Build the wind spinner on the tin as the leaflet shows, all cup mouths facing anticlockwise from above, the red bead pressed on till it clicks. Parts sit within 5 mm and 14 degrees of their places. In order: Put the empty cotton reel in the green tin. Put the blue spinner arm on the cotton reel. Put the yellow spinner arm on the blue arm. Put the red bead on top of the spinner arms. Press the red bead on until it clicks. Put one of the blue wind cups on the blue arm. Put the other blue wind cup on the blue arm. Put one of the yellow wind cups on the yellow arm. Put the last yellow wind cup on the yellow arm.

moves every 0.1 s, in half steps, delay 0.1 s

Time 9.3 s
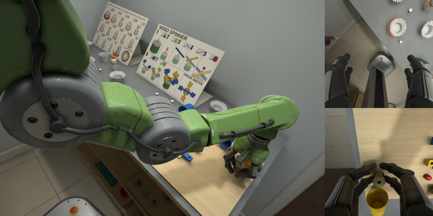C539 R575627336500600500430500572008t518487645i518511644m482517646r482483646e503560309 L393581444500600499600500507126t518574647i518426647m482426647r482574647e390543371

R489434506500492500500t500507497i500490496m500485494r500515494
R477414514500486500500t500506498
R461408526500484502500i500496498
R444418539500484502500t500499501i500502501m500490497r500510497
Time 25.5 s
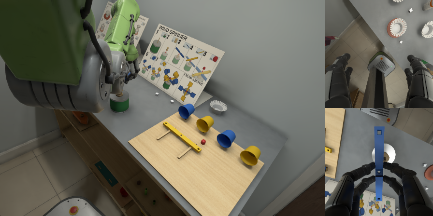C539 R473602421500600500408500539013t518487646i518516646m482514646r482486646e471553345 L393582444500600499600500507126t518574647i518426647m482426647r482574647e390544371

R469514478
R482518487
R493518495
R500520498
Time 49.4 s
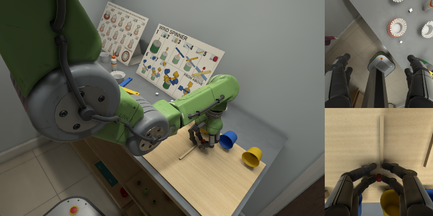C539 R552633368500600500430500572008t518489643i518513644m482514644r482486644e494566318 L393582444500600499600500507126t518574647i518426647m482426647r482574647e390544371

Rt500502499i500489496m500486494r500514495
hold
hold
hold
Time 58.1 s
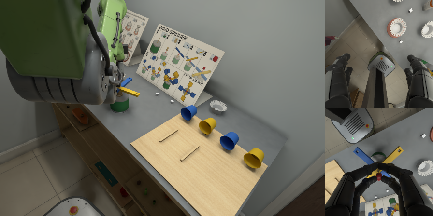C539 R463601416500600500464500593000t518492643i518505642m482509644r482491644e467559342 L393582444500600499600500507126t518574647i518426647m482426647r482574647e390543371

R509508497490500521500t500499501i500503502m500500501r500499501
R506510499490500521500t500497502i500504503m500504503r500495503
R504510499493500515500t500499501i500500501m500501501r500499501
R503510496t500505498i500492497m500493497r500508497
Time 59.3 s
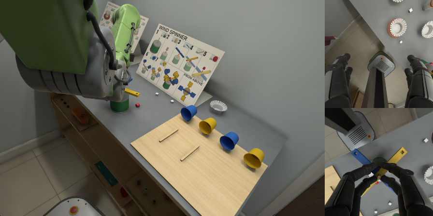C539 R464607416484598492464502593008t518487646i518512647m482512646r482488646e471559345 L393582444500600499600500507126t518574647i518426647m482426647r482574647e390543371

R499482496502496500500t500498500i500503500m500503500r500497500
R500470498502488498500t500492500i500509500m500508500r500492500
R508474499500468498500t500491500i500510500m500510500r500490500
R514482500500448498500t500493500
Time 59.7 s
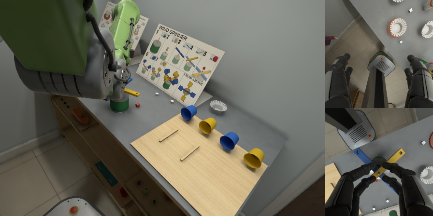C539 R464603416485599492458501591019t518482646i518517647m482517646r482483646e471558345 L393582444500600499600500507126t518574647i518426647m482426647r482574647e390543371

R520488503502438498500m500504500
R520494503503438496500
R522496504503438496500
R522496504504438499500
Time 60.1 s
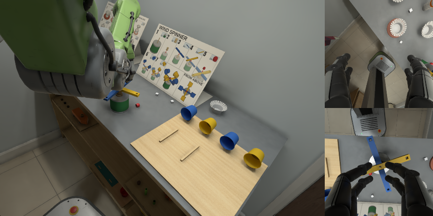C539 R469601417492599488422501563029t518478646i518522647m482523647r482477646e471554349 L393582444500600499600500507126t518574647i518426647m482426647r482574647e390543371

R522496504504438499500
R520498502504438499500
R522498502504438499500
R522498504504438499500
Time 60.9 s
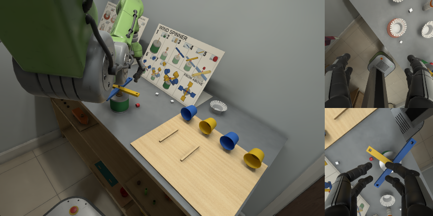C539 R478601420503600492404500473029t518478646i518522647m482523647r482477646e472550349 L393582444500600499600500507126t518574647i518426647m482426647r482574647e390543371

R524498502504438501500
R524498502504438503500
R522500502502440502500
R522500504502438502500
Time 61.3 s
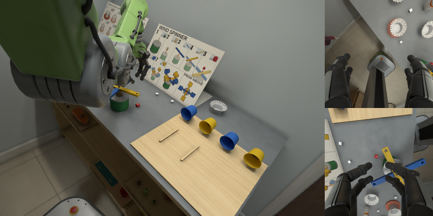C539 R483601421504600496427500432029t518478646i518522647m482523647r482477646e474549348 L393582444500600499600500507126t518574647i518426647m482426647r482574647e390543371

R522502504502438502500
R522504502502438502500
R522506502501438504500
R520510502501438504500
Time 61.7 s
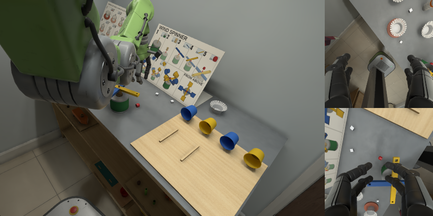C539 R488602423504600498466499406029t518478646i518522647m482523647r482477646e476548348 L393582444500600499600500507126t518574647i518426647m482426647r482574647e390543371

R518512503501438504500
R516516501501438504500
R512518500500440502500
R508520499500438502500
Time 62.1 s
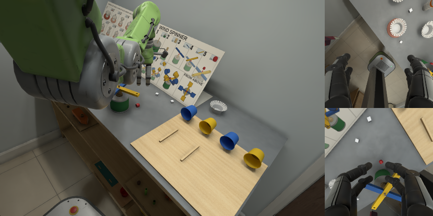C539 R492605424501600499513499401029t518478646i518522647m482523647r482477646e478548348 L393582444500600499600500507126t518574647i518426647m482426647r482574647e390543371

R504520499499438504500
R503522496499440504500
R502526498500452502500
R500532498500466500500
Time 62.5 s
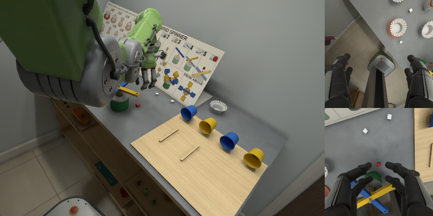C539 R493610424499600498555499417029t518478646i518522647m482523647r482477646e479547349 L393582444500600499600500507126t518574647i518426647m482426647r482574647e390543371

R495550495500482500500
R493566495
R494558497
R496542497
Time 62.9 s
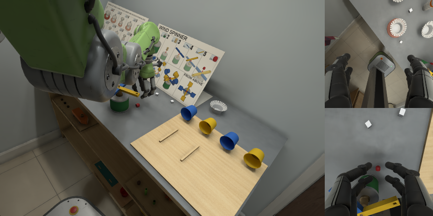C539 R492622424499600497565498424029t518478646i518522647m482523647r482477646e479549350 L393582444500600499600500507126t518574647i518426647m482426647r482574647e390543371

R499522496
hold
hold
hold
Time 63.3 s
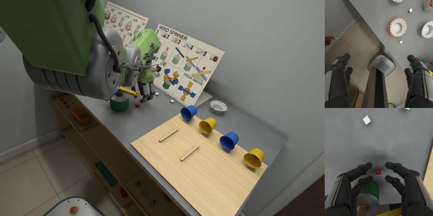C539 R491627424500600497565498424029t518478646i518522647m482523647r482477646e479551350 L393582444500600499600500507126t518574647i518426647m482426647r482574647e390543371

hold
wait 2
R498520498500504502500
R498540500500508502500
R500542498
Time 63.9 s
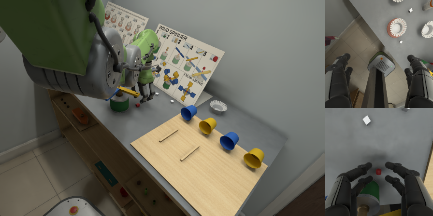C539 R491628424499600497564499423029t518478646i518522647m482523647r482477646e479551351 L393582444500600499600500507126t518574647i518426647m482426647r482574647e390543371

R500532498
R501518496
hold
hold
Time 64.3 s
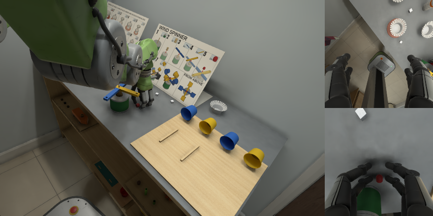C539 R491636424499600497562498421029t518478646i518522647m482523647r482477646e479551353 L393582444500600499600500507126t518574647i518426647m482426647r482574647e390543371

hold
hold
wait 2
Rt500505500i500495500m500495500r500505500
R498498498t500510500m500490500r500510500
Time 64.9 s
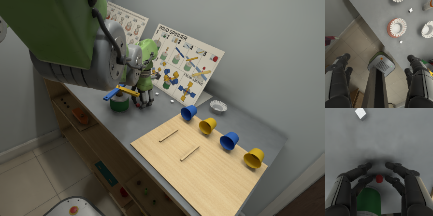C539 R491636424499600497562499421029t518478646i518522647m482522647r482477646e479551352 L393582444500600499600500507126t518574647i518426647m482426647r482574647e390543371

Rt500505500i500495500m500495500
Rt500505500i500495500m500495500r500505500
Ri500495500m500499500r500499500
Rt500503499i500496498m500494498r500505498
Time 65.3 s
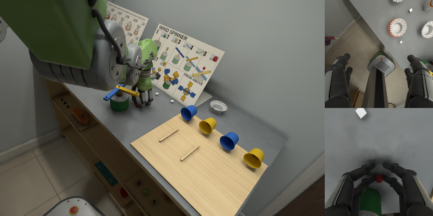C539 R491636424499600497562499421014t518486646i518516647m482516647r482485647e479551352 L393582444500600499600500507126t518574647i518426647m482426647r482574647e390543371

Rt500506497i500490495m500487495r500512495
Rt500510495i500485493m500481492r500519492
R502494498t500509496i500487494m500481492r500519492
R502484498m500481492
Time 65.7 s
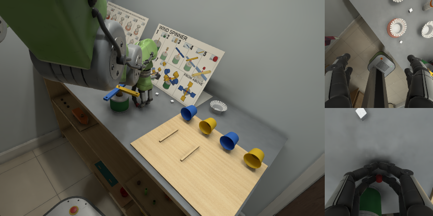C539 R491636424499600497562499421000t518493643i518505642m482514646r482486646e479551352 L393582444500600499600500507126t518574647i518426647m482426647r482574647e390543371

R505476497t500499501i500502501m500490496r500510497
R505476497t500495502i500507503m500496499r500503499
R502482498
Rt500499500i500502501m500493497r500507497
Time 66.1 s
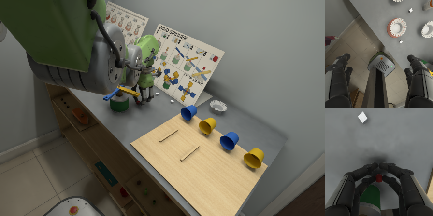C539 R492631424499600497562499421003t518490645i518509644m482515647r482485646e479551351 L393582444500600499600500507126t518574647i518426647m482426647r482574647e390543371

R500496498t500505498i500493497m500487494r500514494
Rt500509496i500487494m500481491r500519492
Rr500519492
Rm500482492
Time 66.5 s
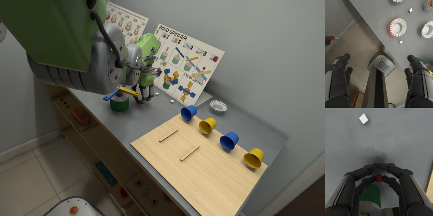C539 R492631424499600497562499421000t518493643i518505642m482514646r482486646e479551351 L393582444500600499600500507126t518574647i518426647m482426647r482574647e390543371

R501486496t500498501i500503501m500492497r500508497
R505460497t500494502i500508503m500497499r500503499
R506438499
R506426499t500501500i500499500m500490497r500510497
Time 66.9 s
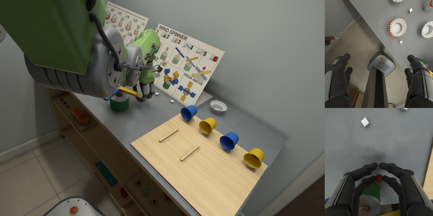C539 R492625424499600497562499421004t518490645i518510644m482515646r482486646e479551351 L393582444500600499600500507126t518574647i518426647m482426647r482574647e390543371

R505430497502500498500t500508497i500489495m500483493r500517493
R503450496509498497500t500510496i500486494m500481492r500519492
R503468496513498496500t500506497i500491496
R503474496517496495500t500499500i500501500m500490496r500510496
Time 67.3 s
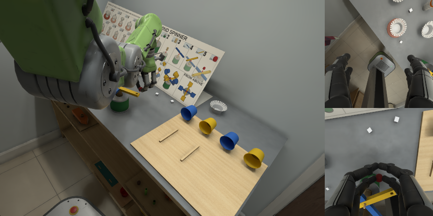C539 R493612424500600502562502422000t518493643i518505642m482514646r482487646e479549347 L393582444500600499600500507126t518574647i518426647m482426647r482574647e390543371

R501476496521496494500t500494502i500508503m500497499r500503499
R499476496522496492500
R501476496522496490500t500498501i500503502m500494498r500506498
R501478494522496490500t500506498i500493497m500486495r500513495
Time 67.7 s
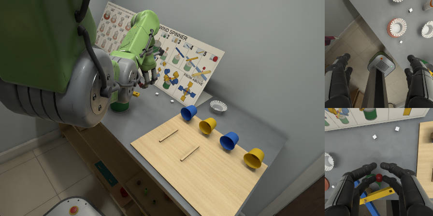C539 R493607425506598518565510425007t518488645i518512645m482515646r482486646e477554339 L393582444500600499600500507126t518574647i518426647m482426647r482574647e390543371

R499478494522498492500t500510495i500486493m500480491r500519491
R497476495520498491500t500508496i500488494
R497476495520496489500t500503499i500495498m500485493r500515493
R495478493522496490500t500495502i500506502m500495498r500505498
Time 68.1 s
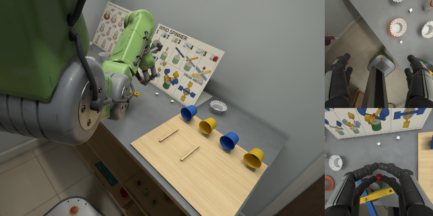C539 R493602424512593534568517428000t518494643i518506642m482513646r482487646e475558329 L393582444500600499600500507126t518574647i518426647m482426647r482574647e390543371

R493480493522496490500t500494502i500508503m500497499r500503499
R493480493521496487500i500506503
R489480492521496487500t500502499i500497499m500490496r500510496
R487482492521496487500t500509497i500488495m500483493r500517493
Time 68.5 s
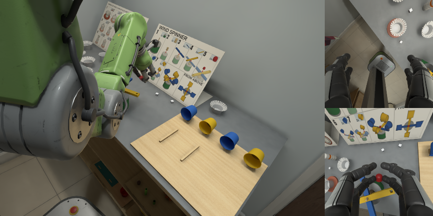C539 R492597424519585549572522434008t518488645i518512645m482515646r482486646e472562320 L393582444500600499600500507126t518574647i518426647m482426647r482574647e390543371

R483486491521496487500t500510496i500486494m500481492r500519492
R481490491521496487500i500491496
R479492490521498487500t500499500i500500501m500490496r500510496
R479494490519498485500t500495502i500507503m500497499r500503499
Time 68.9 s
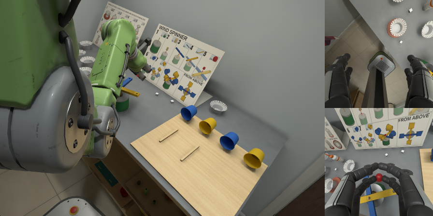C539 R488594423525575561576525439000t518493643i518505642m482513646r482487646e470565310 L393582444500600499600500507126t518574647i518426647m482426647r482574647e390543371

R477498490519496485500t500495502i500507502
R478500488519496485500t500498501i500503501m500494498r500505498
R478500488519496485500t500505498i500493497m500487495r500513495
R477502490519496485500t500510496i500486494m500481492r500519492
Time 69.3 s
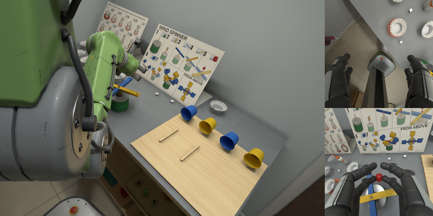C539 R484593421531563572580524444006t518489645i518511644m482514646r482486646e469567301 L393582444500600499600500507126t518574647i518426647m482426647r482574647e390543371

R477502490519496485500
R478502488519496485500t500503499i500495498m500485494r500515494
R478502488517496483500t500495501i500506502m500495498r500504498
R477502490517496483500t500494502i500508503m500497499r500502499
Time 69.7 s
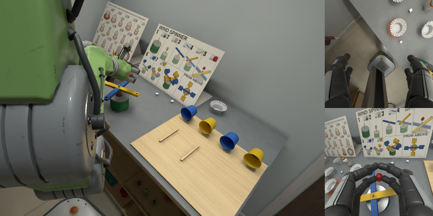C539 R479593419536548580584521450000t518493644i518505643m482514646r482487646e470569294 L393582444500600499600500507126t518574647i518426647m482426647r482574647e390543371

R477500490517496483500r500503499
R477502490517496483500t500502500i500498499m500491497r500509497
R477504490515496482500t500509496i500489495m500484493r500516493
R477504490515496482500t500510496i500486494m500481492r500519492
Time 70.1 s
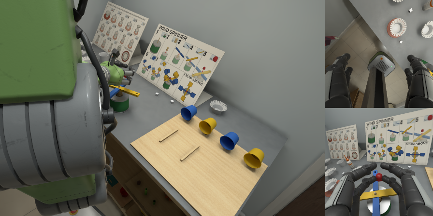C539 R474594418539533586588516455004t518490645i518510644m482514646r482487646e472571290 L393582444500600499600500507126t518574647i518426647m482426647r482574647e390543371

R477504490515496482500i500491496m500482492r500518492
R479506490516496480500t500499500i500500501m500490496r500509496
R481510491516496480500t500494502i500508503m500497499r500502499
R483514491516496480500
